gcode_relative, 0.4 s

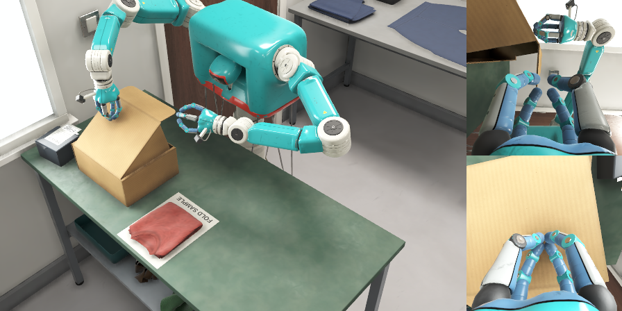R 556 -84 222, 0 -1 -100, -76 -64 1, 5, tips 0 -9 123, 9 0 124, 0 9 124, -9 0 123. L 404 116 251, 40 -92 -1, 69 29 67, 16, tips 0 16 123, 17 0 123, 0 -14 123, -15 0 123. Base. Camera 1192 1290 1257, -50 -58 -64, -74 67 -3

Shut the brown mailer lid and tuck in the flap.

T1 G91 G1 X-0.7 Y1.8 Z0.5 A0.0 B0.0 C0.0 S3.9
T2 G91 G1 X4.6 Y-2.1 Z12.4 A0.5 B13.8 C1.9 S5.0
T2 M100 (thumb) 0.0 -4.8 0.0
T2 M100 (index) -5.2 0.0 0.1
T2 M100 (middle) 0.0 3.0 0.1
T2 M100 (ring) 2.7 0.0 0.1
